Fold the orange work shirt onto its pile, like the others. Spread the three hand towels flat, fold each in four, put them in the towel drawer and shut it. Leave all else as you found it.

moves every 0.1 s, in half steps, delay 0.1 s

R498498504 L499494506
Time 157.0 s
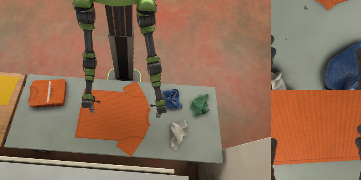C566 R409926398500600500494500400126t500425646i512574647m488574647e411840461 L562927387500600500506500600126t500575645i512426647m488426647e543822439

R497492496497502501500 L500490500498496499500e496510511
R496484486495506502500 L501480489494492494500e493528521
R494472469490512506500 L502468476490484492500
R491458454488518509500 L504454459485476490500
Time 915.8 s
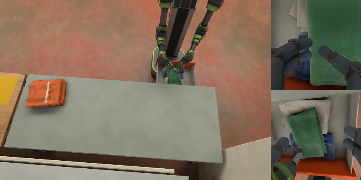C566 R596926485516598488402517507090t500446646i512553647m488553647e574887578 L634961502512596474401514505011t500514644i512486645m488486645e681894594

L568518455499500497500t500498500i500502500m500502500
L566524454t500502502i500500502m500500502
L564528453499498497500t500497499i500502500m500502500
L562534454497498496500t500489495i500508497m500508497
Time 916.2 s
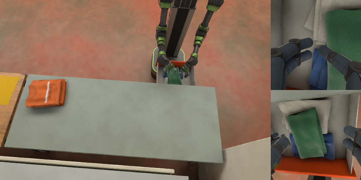C566 R596926485516598488402517507090t500446646i512553647m488553647e574887578 L646965494513596474401514504009t500513645i512487646m488487646e681893589

L556542456498500495500t500498499i500502499m500502499
L543554462t500494498i500505498m500505498
L529562468t500504502i500498501m500498501
L514560478t500498499i500503499m500503499
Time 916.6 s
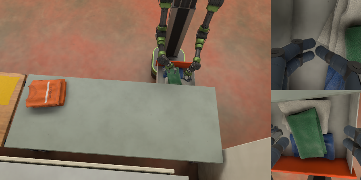C566 R596926485516598488402517507090t500446646i512553647m488553647e574887579 L654975486515595473401517505000t500507642i512492644m488492644e681891581

L507548488t500506503i500496502m500496502
L500528496i500497502
L500512500
hold
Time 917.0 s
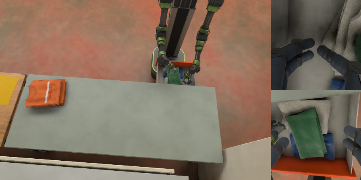C566 R596926485516598488402517507090t500446646i512553647m488553647e574887579 L655981484515595473402517504006t500512645i512489646m488489646e680890576

hold
hold
L499500502503498499500
L496506498508498498500
L496508498509498496500
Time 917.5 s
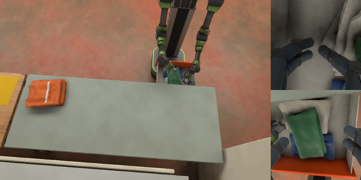C566 R596926485516598488402517507090t500446646i512553647m488553647e574887579 L655982484515595474402517504007t500513645i512488647m488488646e680889574

L496510498506500497500
L499510502
L499510502
L502508501
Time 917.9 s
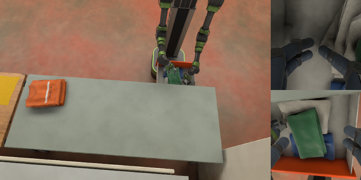C566 R596926485516598488402517507090t500446646i512553647m488553647e574887579 L655984484517596478402519505008t500513645i512488647m488488646e679888571

hold
L502500501
hold
hold
hold
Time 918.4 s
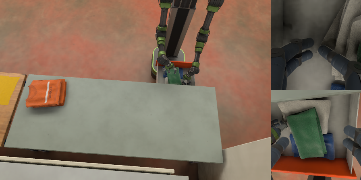C566 R596926485516598488402517507090t500446646i512553647m488553647e574887579 L655985484517596478402519504008t500513645i512488647m488488646e679887571

L499500502
hold
L500500500
L502502501
hold
L500502504
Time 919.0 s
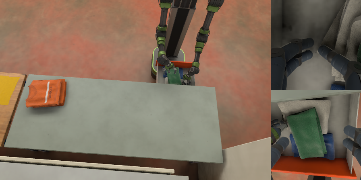C566 R596926485516598488402517507090t500446646i512553647m488553647e574887579 L655985484517596478402519504007t500513645i512488647m488488646e678887570

L500500509
L498502512
L499502515
L499502515
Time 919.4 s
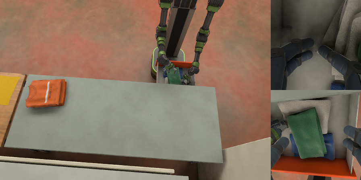C566 R596926485516598488402517507090t500446646i512553647m488553647e574887579 L655986485517596478402519504007t500512645i512488647m488488646e679888572

L499502515t500502501
L499502515
L499502515
L499504515
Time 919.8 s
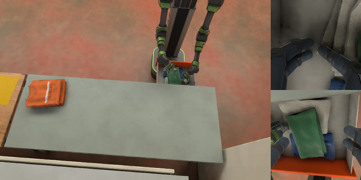C566 R596926485516598488402517507090t500446646i512553647m488553647e574887579 L654986487517596477402519504007t500512645i512488647m488488646e679889574

L498504517
L498504517t500503501
L499504518
L499504518t500504501
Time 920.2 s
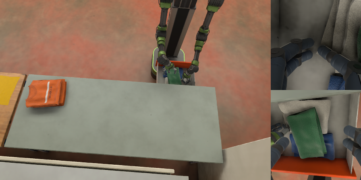C566 R596926485516598488402517507090t500446646i512553647m488553647e574887579 L654986490517596477402519504006t500512645i512488647m488488646e679890576

L499504518
L499504515t500504502
Lt500505502
hold
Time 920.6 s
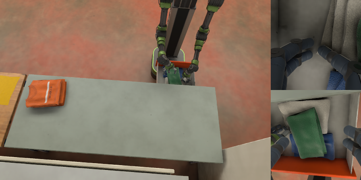C566 R596926485516598488402517507090t500446646i512553647m488553647e574887578 L654986491517596477402519504007t500512645i512488647m488488646e680890579

Lt500505502
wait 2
R493496505498500499500 L502488505t500506502
R484492509495500497500 L502470505502500501500
R470488518491500495500 L501442507
R460486524489500496500 L498420508498500504500t500499500
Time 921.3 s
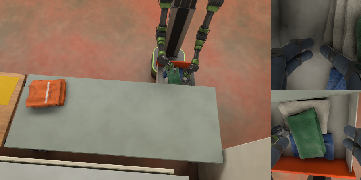C566 R594925486517598486402518506090t500446646i512553647m488553647e573888581 L654983492517596478402518505012t500517647i512488647m488488646e680891582

R452482526486498497500 L493410517495500504500t500497499
R450482529484498496500 L487410525493502505500t500496499
R450482532482498495500 L480414532490502506500
R450484534482498495500 L474418538489502508500
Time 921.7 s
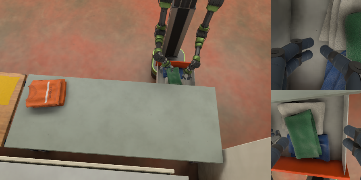C566 R586922490520595478402521504090t500446646i512553647m488553647e571891588 L652968495514596475401516505009t500514646i512488647m488488646e683893592

R450482532482498495500 L470420543489502508500
R450482532482498495500 L468424546489502508500
R451486535482498495500 L468430551486502508500
R451486535481498492500 L466436559484504509500
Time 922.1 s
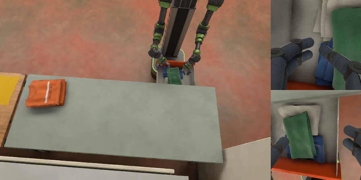C566 R577919496524592468403525500090t500446646i512553647m488553647e570892596 L647953502509594468401511505008t500514646i512488647m488488646e685894603

R454488534481496492500 L466442566483504511500
R457490533481496492500 L465448572480504512500
R458492532481496492500 L466454575480504512500
R459492533483496493500 L466458575480504512500
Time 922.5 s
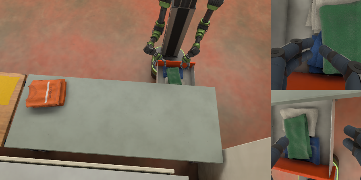C566 R569917501529586458405530494090t500446646i512553647m488553647e570893602 L640943514502590457400506506008t500514646i512488647m488488646e692893618

R467492527485496494500 L470464563483504511500
R475494521489496496500 L476472548486504508500
R486498513 L486484529
hold
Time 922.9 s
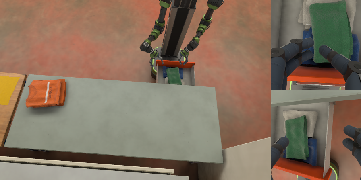C566 R563916506533581451406532489090t500446646i512553647m488553647e570894604 L635937524496586448400500508008t500514646i512488647m488488646e698891626

R499498502
hold
hold
L499506515497500501500
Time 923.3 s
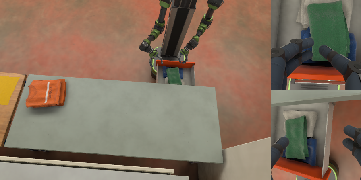C566 R562916506533580451406532489090t500446646i512553647m488553647e570894604 L635937525496585448400500508008t500514646i512488647m488488646e699891627

L494514531
L491524554493500501500
L487532570491500500500
L485536581490500501500
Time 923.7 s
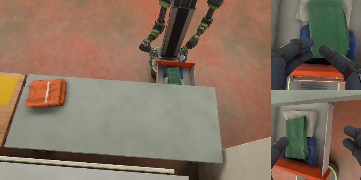C566 R562916506533581451406532489090t500446646i512553647m488553647e570894604 L633939531496584446400500508008t500514646i512488647m488488646e705889630

L484538583490500501500
L484544580490500501500
L483550573490500501500
L483560564490502501500
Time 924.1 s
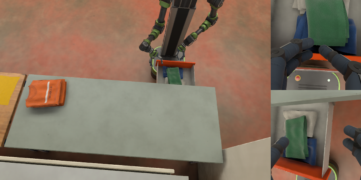C566 R563916506533581451406532489090t500446646i512553647m488553647e570894604 L630947545496580441400500508008t500514646i512488647m488488646e718886629

L486570554490502501500
L487580541490500501500
L487582527490500501500
L491570513
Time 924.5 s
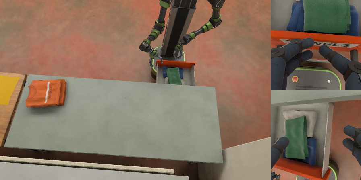C566 R563916506533581451406532489090t500446646i512553647m488553647e570894604 L628960553495576436400501508008t500514646i512488647m488488646e721886621

L495554504
L497532501499500502500
hold
hold
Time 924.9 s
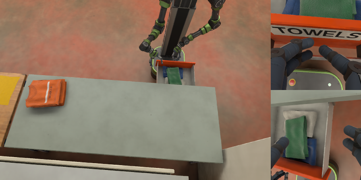C566 R562916506533581451406532489090t500446646i512553647m488553647e570894604 L627969554495575434400500508008t500514646i512488647m488488646e718888619

hold
hold
L501498494
L500498487503500499500
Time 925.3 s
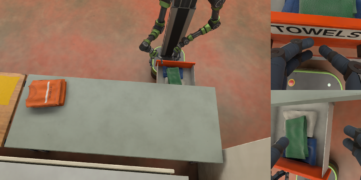C566 R563916506533581451406532489090t500446646i512553647m488553647e570894604 L627969554494575434400500508008t500514646i512488647m488488646e718888619

L500500475
L498500467504500500500
L498500462504500500500
L493496458
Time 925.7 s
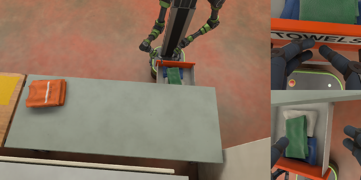C566 R563916506533581451406532489090t500446646i512553647m488553647e570894604 L627969549495577436400500508008t500514646i512490645m488488646e715888622

L493496455502502501500i500497502
L491498454503502499500
L492498452i500497502
L493498455503500499500i500497502
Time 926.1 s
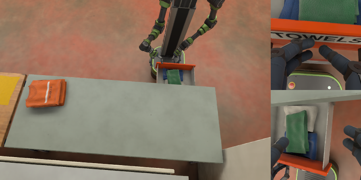C566 R563916506533581451406532489090t500446646i512553647m488553647e570894604 L626969542495578438400500509008t500514646i512489646m488488646e709890623

L493498455i500497502
L494498456504500502500i500497502
L495500454i500497502
L495500454503500499500i500497502
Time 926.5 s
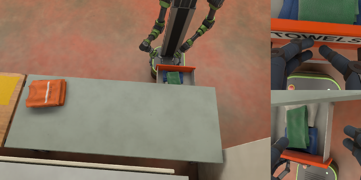C566 R563916506533581451406532489090t500446646i512553647m488553647e570894604 L626969535495579439400500508008t500514646i512489646m488488646e703891622

L494500453503500499500
L494498453503502499500i500496502
L495500454503502499500
L495500454503500499500
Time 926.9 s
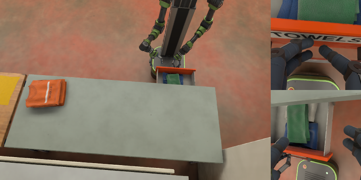C566 R562916506533581451406532489090t500446646i512553647m488553647e570894604 L625969528495581441400500509009t500514646i512488647m488488646e698893619

L495500454503500499500
L495498454503500499500
L495498454
L495498451502500501500
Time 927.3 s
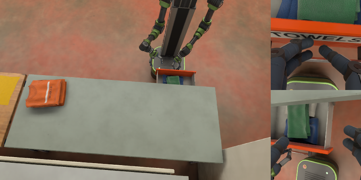C566 R562916506533581451406532489090t500446646i512553647m488553647e570894604 L624969521495582443400500508009t500514646i512488647m488488646e694894615

L496498452
L496500452
L495500454
L495500454497502501500
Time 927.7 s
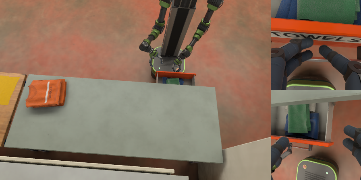C566 R562916506533581451406532489090t500446646i512553647m488553647e570894604 L624969513495582443400500508009t500514646i512487647m488488646e689894610

L495498454496502500500i500498501
L497498455
L495498454
L495498454496500500500i500499501
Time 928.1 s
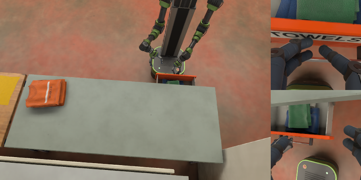C566 R562916506533581451406532489090t500446646i512553647m488553647e570894604 L623969506495581442400500509009t500514646i512487647m488488646e686894606

L495498454
L495498454i500500501
L495498454497500501500
L495498454
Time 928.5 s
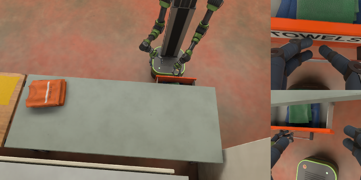C566 R562916506533581451406532489090t500446646i512553647m488553647e570894604 L622969499495581441400500508009t500514646i512486647m488488646e683894600

L495498454496500500500i500501500
L495498454
L495498454
L495498454497502501500i500502500
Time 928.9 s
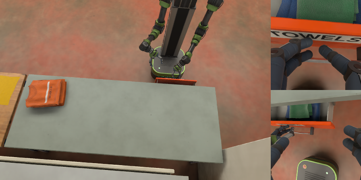C566 R563916506533581451406532489090t500446646i512553647m488553647e570894604 L622970492495580440400500508009t500514646i512486647m488488646e680894595

L495498454
L496498457496502500500
L495498463i500503500
L496498470
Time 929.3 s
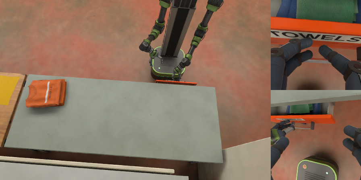C566 R562916506533581451406532489090t500446646i512553647m488553647e570894604 L621970485495579438400500508009t500514646i512486647m488488646e678893589

L497496480
Li500503499
Li500503499
L498496495
